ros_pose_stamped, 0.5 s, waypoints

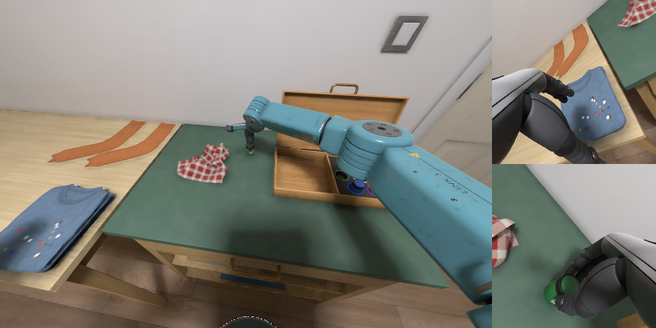R 720 -91 48, 0 0 -100, 100 -9 0, 29, tips 15 24 124, 22 68 126, 4 68 125. L 312 474 200, 0 0 -100, -100 0 0, 96, tips 15 12 123, 21 -106 124, 4 -106 125. Base. Head -7 45. Camera 191 -10 467, 71 -9 -70, -12 -99 0
right_pose: {position: {x: 0.7205, y: -0.0913, z: 0.0482}, orientation: {x: -0.738, y: -0.674, z: 0.002, w: 0.000}}
right_gripper: {position: 0.0289}
right_thumb: {thumb_x: 0.0150, thumb_y: 0.0237, thumb_z: 0.1242}
right_index: {index_x: 0.0215, index_y: 0.0676, index_z: 0.1257}
right_middle: {middle_x: 0.0044, middle_y: 0.0676, middle_z: 0.1253}
left_pose: {position: {x: 0.3118, y: 0.4740, z: 0.1998}, orientation: {x: -0.707, y: 0.707, z: 0.000, w: 0.000}}
left_gripper: {position: 0.0960}
left_thumb: {thumb_x: 0.0152, thumb_y: 0.0120, thumb_z: 0.1231}
left_index: {index_x: 0.0212, index_y: -0.1056, index_z: 0.1242}
left_middle: {middle_x: 0.0041, middle_y: -0.1062, middle_z: 0.1253}
base: {forward: 0.0000, left: 0.0000, turn_left: 0.000}
head: {pan: -0.122, tilt: 0.781}

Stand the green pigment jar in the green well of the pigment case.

right_pose: {position: {x: 0.7110, y: -0.0951, z: 0.1061}, orientation: {x: -0.740, y: -0.673, z: 0.002, w: 0.001}}
right_gripper: {position: 0.0145}
right_thumb: {thumb_x: 0.0161, thumb_y: 0.0372, thumb_z: 0.1212}
right_index: {index_x: 0.0203, index_y: 0.0588, index_z: 0.1233}
right_middle: {middle_x: 0.0047, middle_y: 0.0637, middle_z: 0.1242}
base: {forward: -0.0001, left: -0.0001, turn_left: 0.000}
head: {pan: -0.119, tilt: 0.780}
